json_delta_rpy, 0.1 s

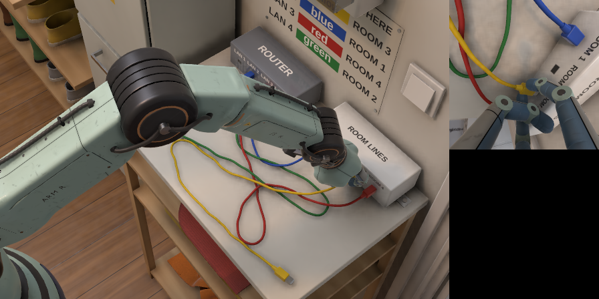R 673 -11 42, 41 8 -91, 89 20 42, 21, tips 0 28 102, 13 4 148, -13 4 147. Base. Camera 156 -559 1149, 24 53 -82, 91 -42 0

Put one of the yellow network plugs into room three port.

{"arm": {"position": {"x": 2.4, "y": 0.8, "z": -0.3}, "grip": 0.04}}
